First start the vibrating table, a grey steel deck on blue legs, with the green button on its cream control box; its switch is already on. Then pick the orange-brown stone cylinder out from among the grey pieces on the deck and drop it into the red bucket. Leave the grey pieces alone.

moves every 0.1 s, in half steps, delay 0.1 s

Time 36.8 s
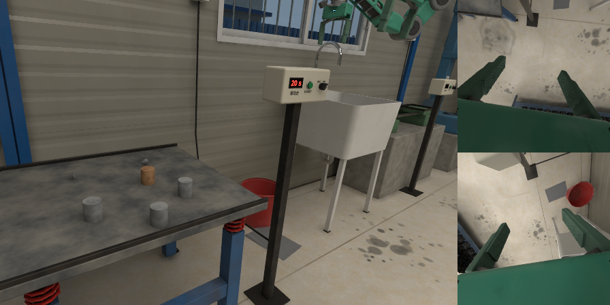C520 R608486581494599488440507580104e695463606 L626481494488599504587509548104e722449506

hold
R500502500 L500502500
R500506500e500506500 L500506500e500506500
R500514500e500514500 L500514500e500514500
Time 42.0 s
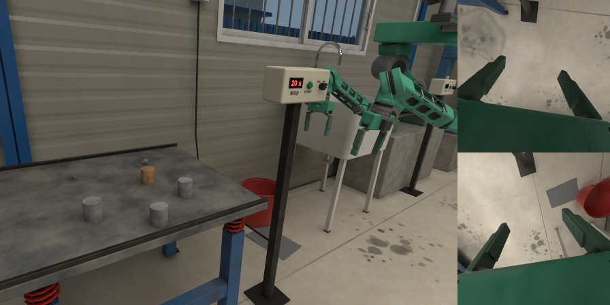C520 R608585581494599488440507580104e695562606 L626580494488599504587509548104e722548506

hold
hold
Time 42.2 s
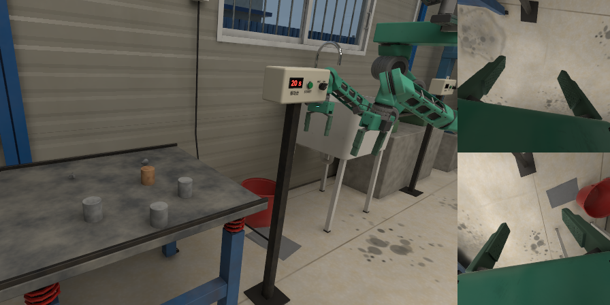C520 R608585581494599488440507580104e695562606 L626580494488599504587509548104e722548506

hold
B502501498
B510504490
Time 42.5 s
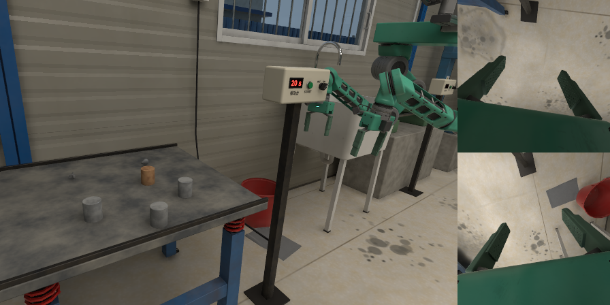C520 R608585581494599488440507580104e695562606 L626580494488599504587509548104e722548506

B524509478
B538514466
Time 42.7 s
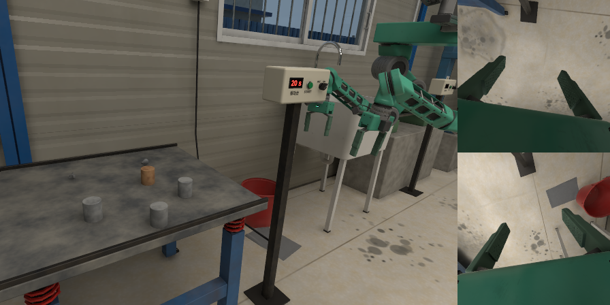C520 R607585581494599488441506581104e694563603 L624580494488599504588508547104e718548502

B549518457
B553520452
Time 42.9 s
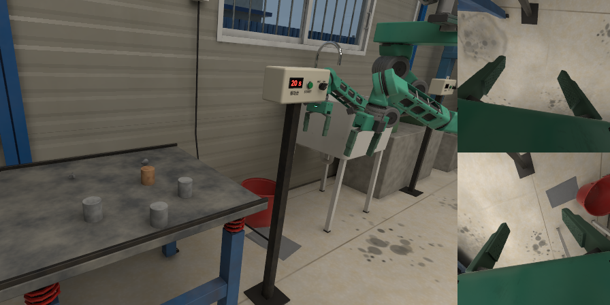C520 R604585579493599488446507584104e691563596 L616580491488599505591509542104e709548493

B550519454
B543516460
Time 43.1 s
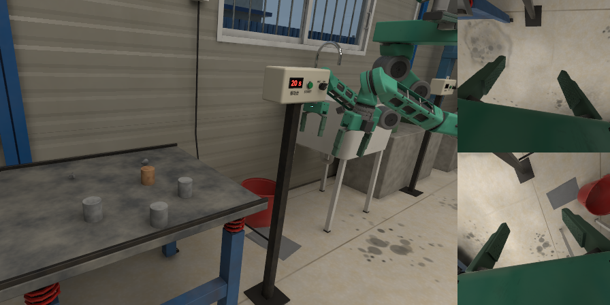C520 R599585577493599488451507587104e690563591 L606580488489599505593509537104e703548488

B531511471
B516506485
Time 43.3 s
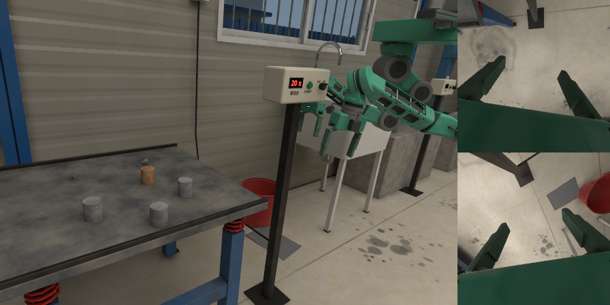C520 R594585575492599489457507590104e685563582 L595580486489599506595509529104e690548478

hold
hold
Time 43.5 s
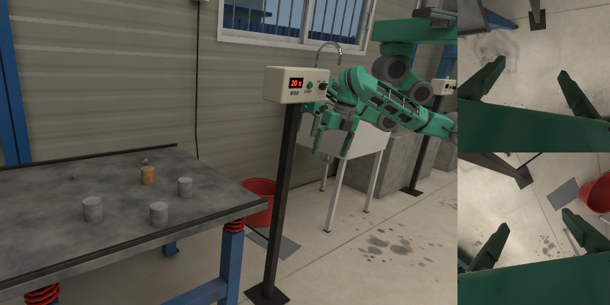C520 R593585575491599489459507591104e684562581 L592580486489599506596509528104e689548477

hold
hold
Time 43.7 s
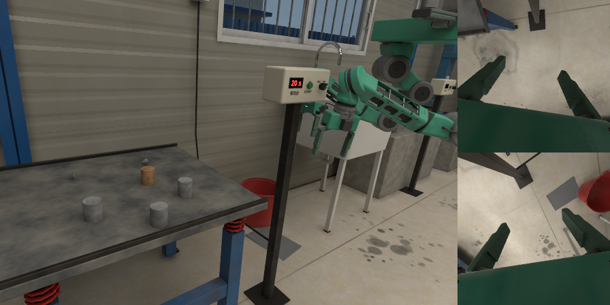C520 R594585576492599489459507591104e685563582 L594580487489599507596508528104e689548478

hold
hold
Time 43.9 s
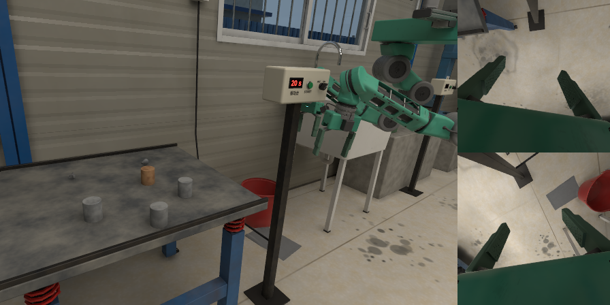C520 R594585576492599489459507591104e685563582 L593580487489599506596509528104e689548478

hold
hold
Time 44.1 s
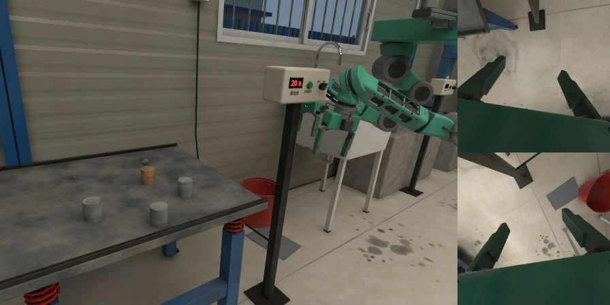C520 R594585576492599489459507591104e685563582 L593580487489599506596509528104e689548478

hold
R497500499500500500472 L497498499501500502460
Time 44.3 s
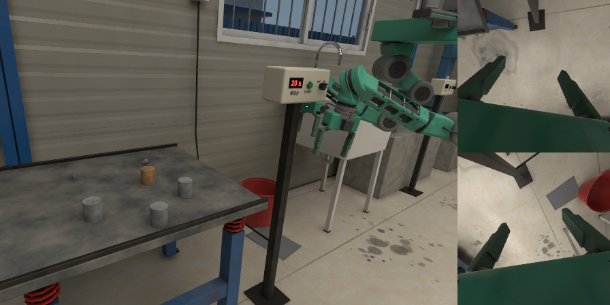C520 R594585576492599489459507591104e685563582 L593580487489599506596509528104e689548478

R488500507501504502500 L490486506503498505460
R477500513502508503500 L479470512505494513460
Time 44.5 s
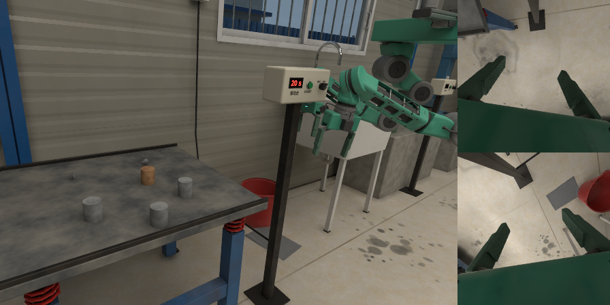C520 R594585576492599489459506591104e684563582 L593580487488599507595509528104e689548478

R464498521503512505500 L465450520509492520500
R453496527504514507500 L460438523512490525460
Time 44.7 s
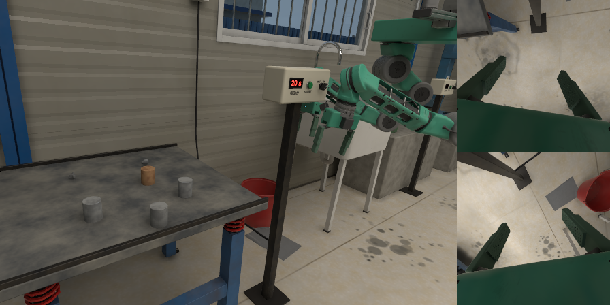C520 R591585577490599490462505592104e681564582 L590576488483598509594514531095e689548478

R444494532504518511500 L460428527517490529460
R439492535504520511500e462506501 L463422528518488531460
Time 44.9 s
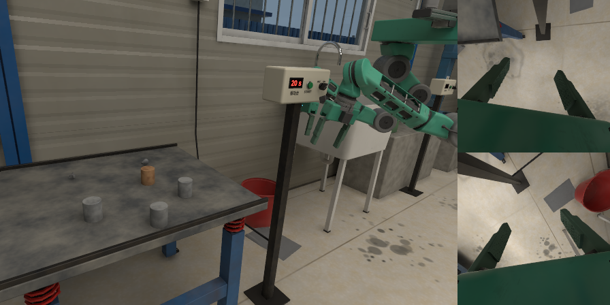C520 R586585580487599492467503594090e678565582 L586569491474596512591520535078e688549478

R435488540504522511500e460500502 L470416529518488531460
R433486541504522511500 L476414530520490530460
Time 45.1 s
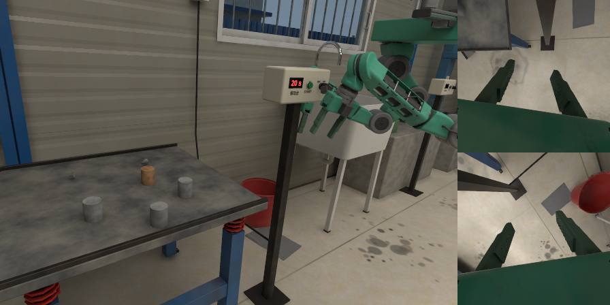C520 R580584584483598495474501596076e673565582 L583561493463591517587528540060e688550478

R433484541503522514500 L483412531520492530460
R435480540503522514500 L491410528521492529460
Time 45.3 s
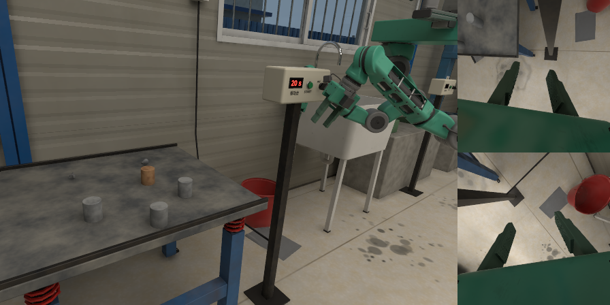C520 R573582588479598497481499598076e668565583 L580553497453586522583534545042e689551478

R438478540502522515500 L500410528521494529462
R441478541501520513500 L507410528523494528500
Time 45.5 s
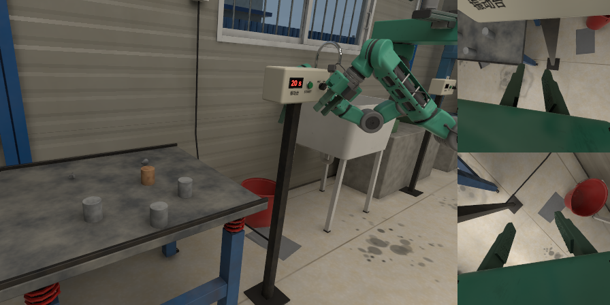C520 R566580592474597500489497599076e664566583 L580543499444579526577539550024e690552478

R447478537502518512500 L513410527523496528500
R453480531502514511500 L517416525521498525500
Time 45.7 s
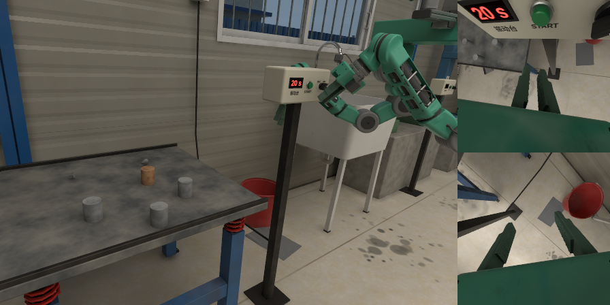C520 R560578596470595502496496600076e659566584 L581534502436570531572542555006e691554478

R466484524501512509500 L518432520518498520500e520502498
R474486519501510506500 L516448516513498515500e518502499
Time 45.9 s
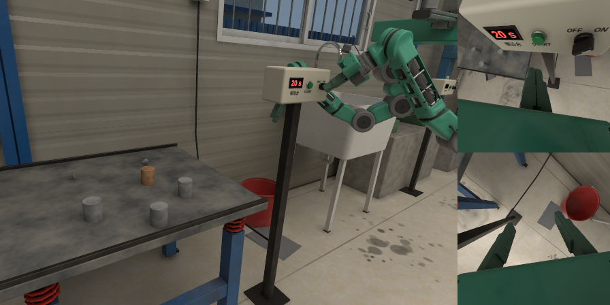C520 R556576599467594504501496600076e657566585 L582526505430562535568544558000e693554478

R486492512 L509472508508500509500e511502498
Le502502499
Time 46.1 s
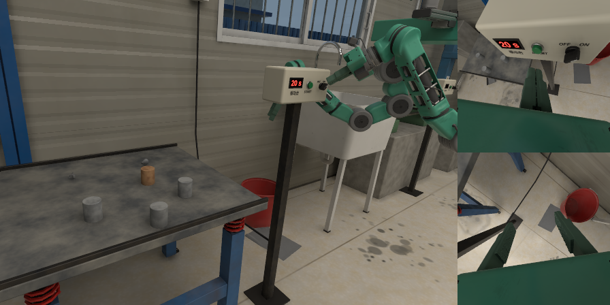C520 R554575601465594506504496600076e655566585 L584521506427557537566545561000e694555478

hold
hold
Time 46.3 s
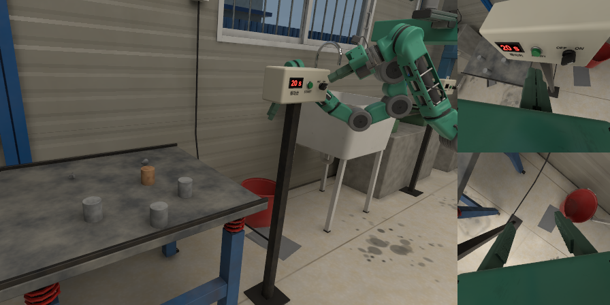C520 R554575601465594506504495600076e655565585 L584521506427557537566545561000e694554478

hold
hold
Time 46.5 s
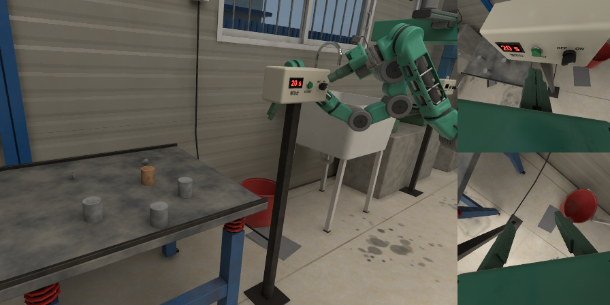C520 R554575601465594506504495600076e655565585 L584521506427557537566545561000e694554478

L490510506
Re500498500 L478520510e489510504
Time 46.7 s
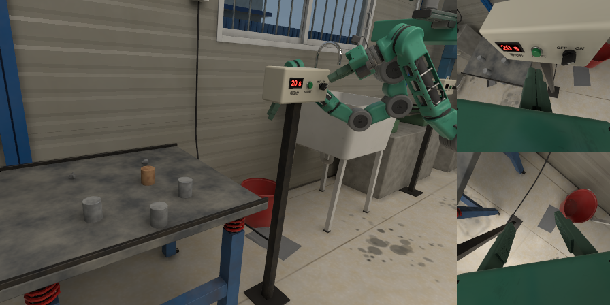C520 R554575601465594506504495600076e655565585 L583521506427557537566545561000e694555478

L469528513502500499500
L468526516
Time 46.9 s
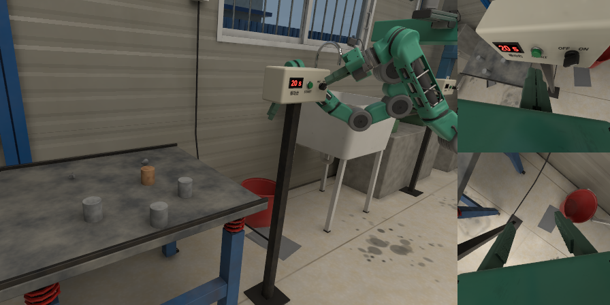C520 R554575601465593506504495600076e655565585 L580524508427557538566544561000e693556478

L468524516
L469522518
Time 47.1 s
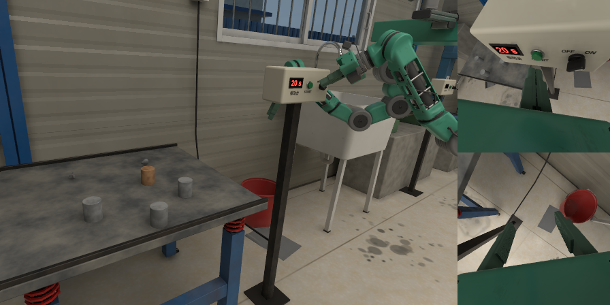C520 R554575601465593506504495600076e655565585 L577527509427557538566544561000e691556479

L470514520
L474508524
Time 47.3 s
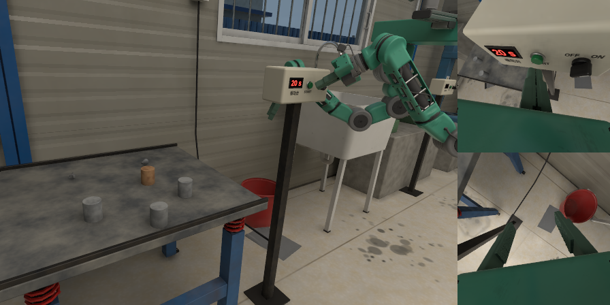C520 R554575601465594506504495600076e655565585 L574529511427557538566544561000e689557480

L481502523
L486500520
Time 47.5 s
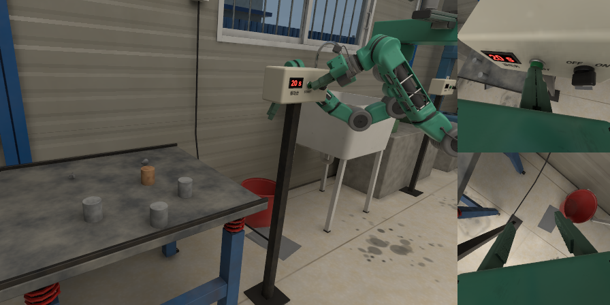C520 R554575601465593506504495600076e655565585 L572529514427557538566544561000e688556481

R500500500 L491500512
L493500508
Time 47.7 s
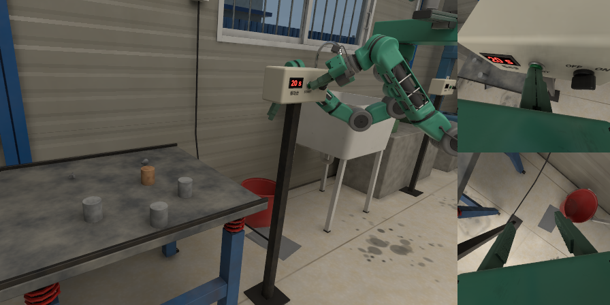C520 R554575600465594506504496600076e655565585 L572529514427557537566544561000e687556481

L509496492
L530488471
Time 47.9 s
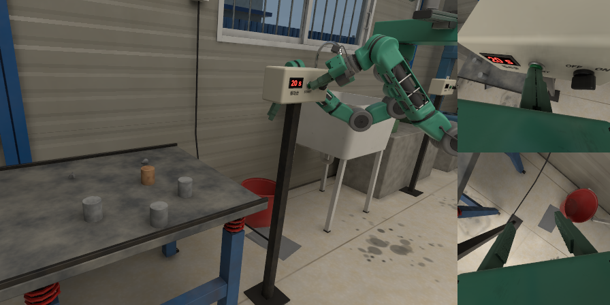C520 R554575601465594506504495600076e655565585 L572529513427557538566544561000e688556481

L556470454
L571456448
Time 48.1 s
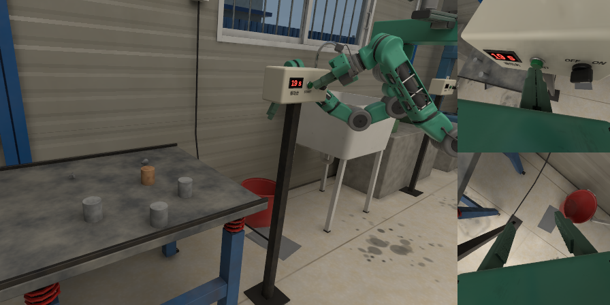C520 R553575601465594506504495600076e655565585 L577526509427557538566544561000e691557479

L569456456
L554464469
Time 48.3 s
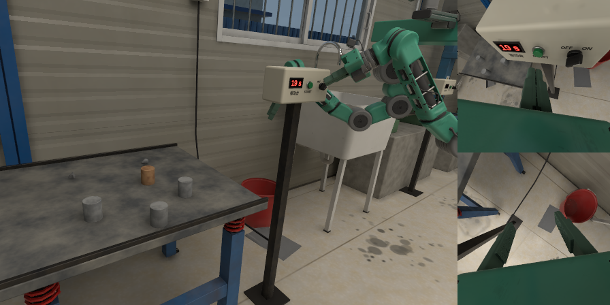C520 R554575601465594506504496600076e655565585 L585521504427556538566544561000e693557477

L530480485
hold
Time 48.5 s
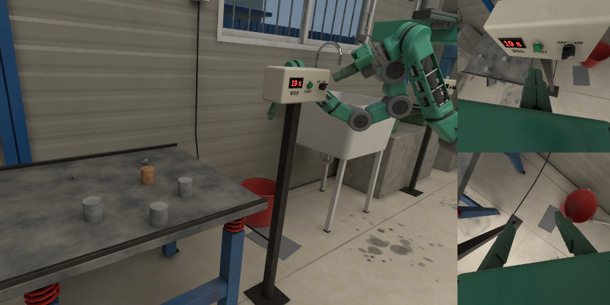C520 R554575601465594506504495600076e655565585 L588519502427556538566544561000e694557476

hold
hold
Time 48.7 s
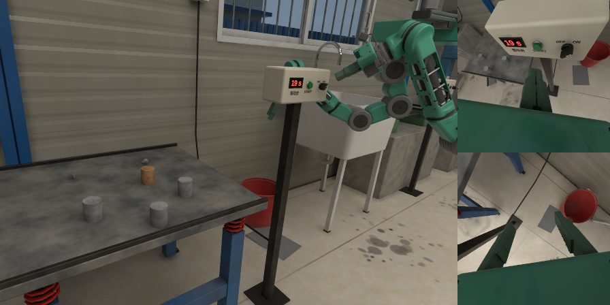C520 R554575601465594506504495600076e655565585 L588519502427557538566544561000e694557476

hold
B500499502
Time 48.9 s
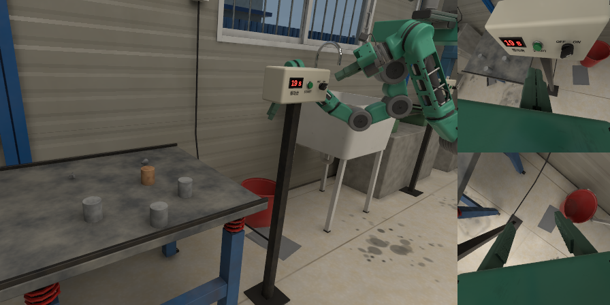C520 R554575601465594506504495600076e655565585 L588519502427557538566544561000e694556476

B501494508
B503486519
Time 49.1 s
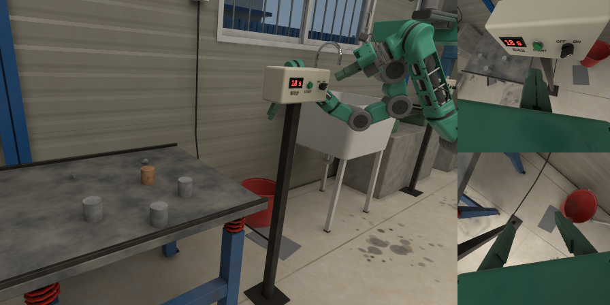C520 R553575600465594505503495600076e654565585 L588519502427557537565544561000e694556477

B506477532
B509469543
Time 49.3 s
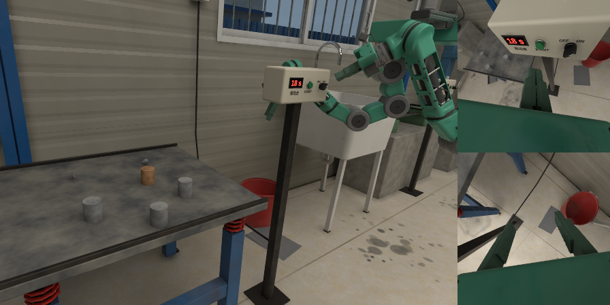C520 R547575597465594504499495600076e649565587 L587519500425557534563544564000e693556480

B511462552
R496498500498500501500 B513457560
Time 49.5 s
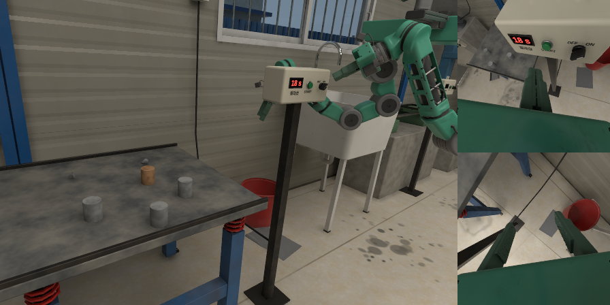C520 R536575591465594501492495600076e639565589 L584519498423557528557544569000e692556486

B515452568
B516448573
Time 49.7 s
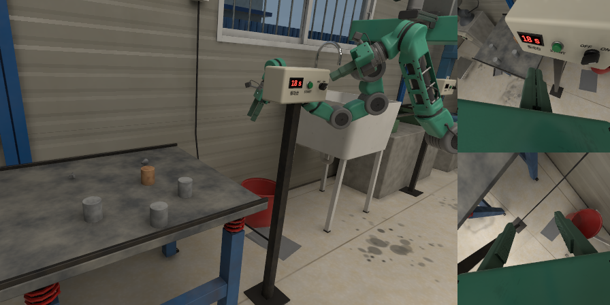C520 R524575582465593497481496598076e626565590 L580519494420557520550544574000e689557493

B516446576
B517444579
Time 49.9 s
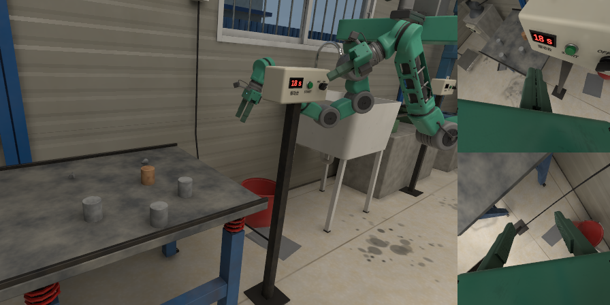C520 R510575571465593493470496595076e611565590 L577519490418557511541544580000e685557501

B518445578
B518446576
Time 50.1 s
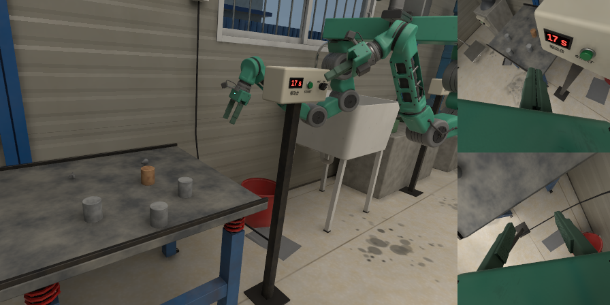C520 R498575557466593489459496591076e596565588 L574519485418557501532544584000e680557509

B516448573
B514452568
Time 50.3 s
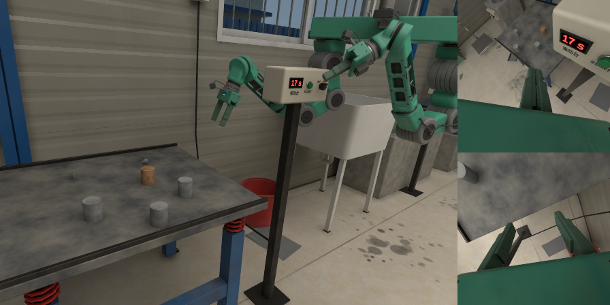C520 R488575543468593485449496586076e582565585 L571519479418557492522544587000e674557515

B513456562
B511462553
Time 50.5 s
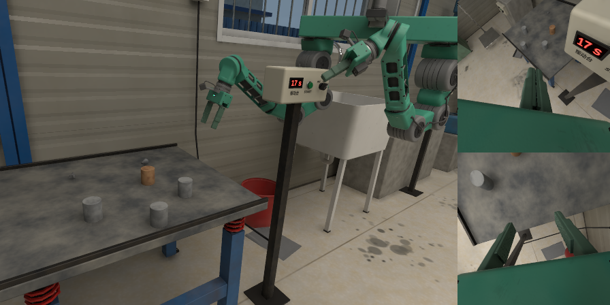C520 R481575530469593482441496581076e570565581 L570519475419557484514544589000e669556520

B509470543
B507477532
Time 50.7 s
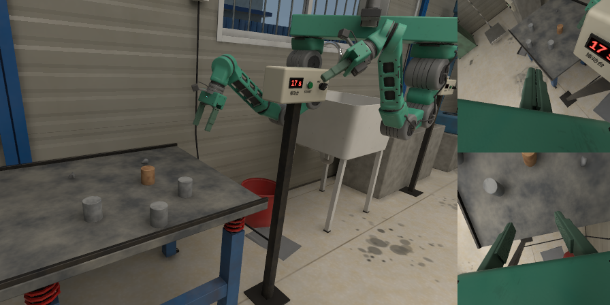C520 R476574520470593480436496577076e562565577 L568519471420557479507544589000e665556523

B504485521
B501493510
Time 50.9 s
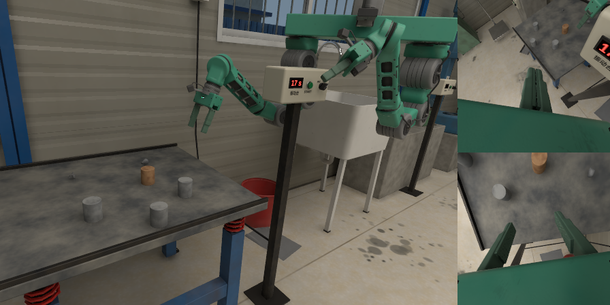C520 R474575515471593479433496574076e558565575 L568519469421557476504544590000e662556525

hold
hold
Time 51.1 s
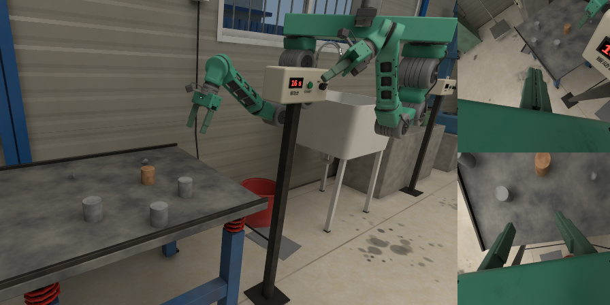C520 R474575514471593479433496574076e558565575 L569519469421557475504544590000e662556525

hold
hold
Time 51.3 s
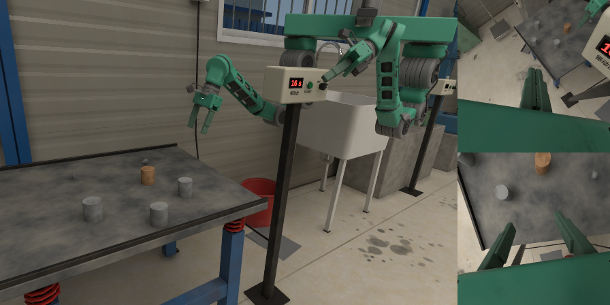C520 R475575514471593479433496574076e558565575 L569519469421557475504544590000e662556525

hold
hold
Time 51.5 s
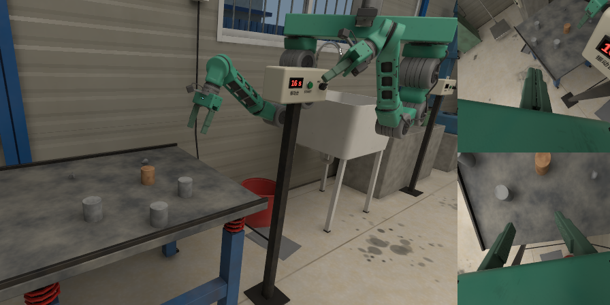C520 R475575514471593479433496574076e558565575 L569519469421557475504544590000e662556525

hold
hold
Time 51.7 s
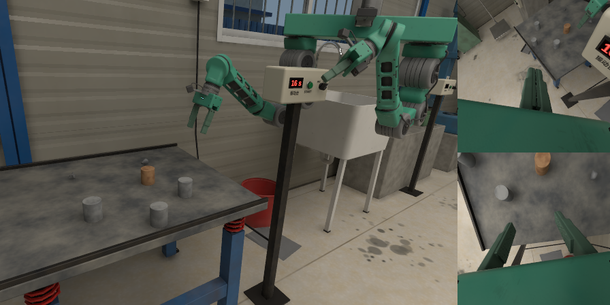C520 R475575514471593479433496574076e558565575 L569519469421557475504544590000e662556525

hold
R485512495500502500500 L512512481500496493540
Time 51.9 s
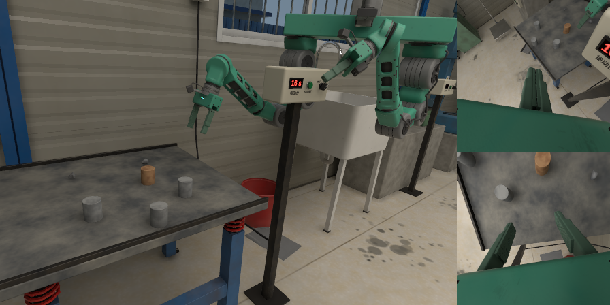C520 R475575514471593479433496574076e558565575 L569519469421557475504544590000e662556525

R468524488502504499500 L526526462500494484540
R450538480502506499500 L545540437498490473540
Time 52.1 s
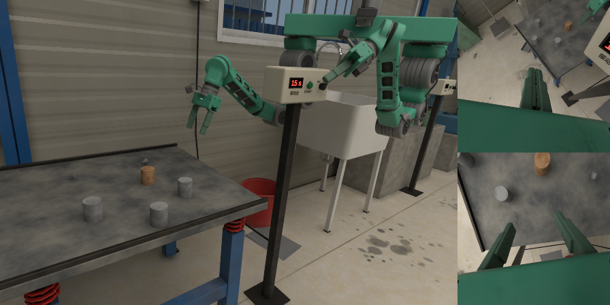C520 R472577514471594480434496575076e556566574 L571521466425561474504544590000e662556524

R438544476500508500500 L557550426500486468540
R430552474499510498500 L572554420502484464540
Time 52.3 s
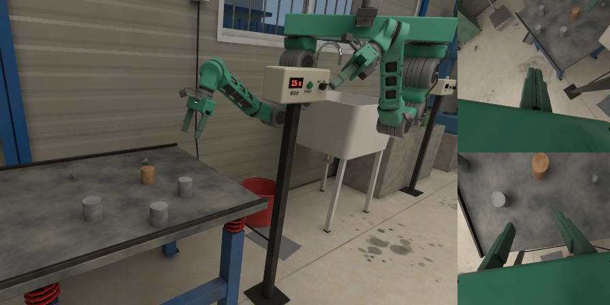C520 R466582511471594481436496576076e553566571 L577526458433568470505544590002e662554522

R424554472499510498500 L581554424507484464540
R420554470499510498500 L589548426509482463540
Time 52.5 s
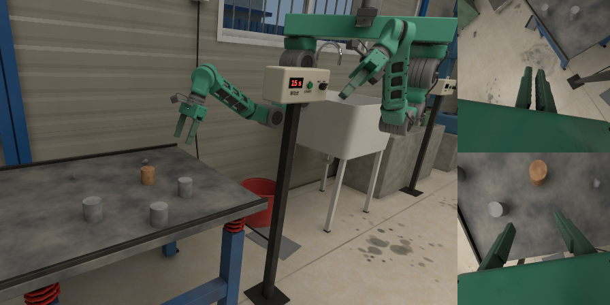C520 R458587508472594482438497579076e548565569 L585532450444576469505541591017e663551520

R419552468497510499500 L593546428510482465540
R423546470496512500500 L596540434513482467540
